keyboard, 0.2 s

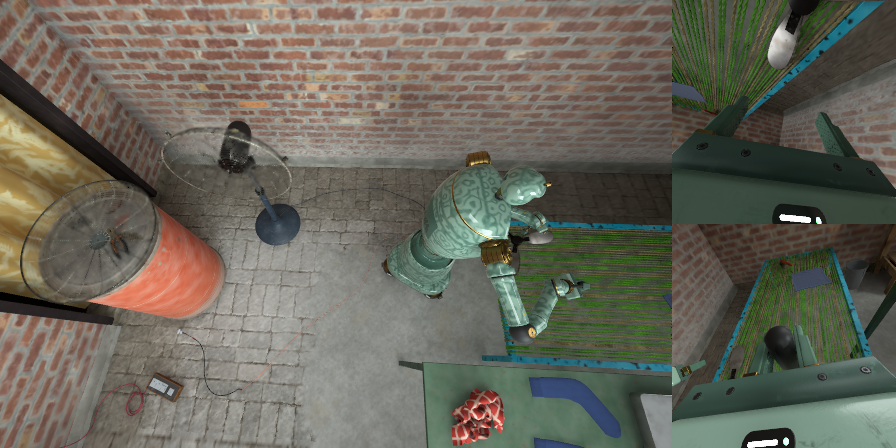R 1101 1434 298, 90 42 13, 15 0 -99, 26. L 1142 1640 698, 63 76 19, -30 0 95, 94. Base. Camera 2359, -4 91 40, 100 4 0

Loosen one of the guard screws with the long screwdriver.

R> r17 s1 x26 L> r18 w1
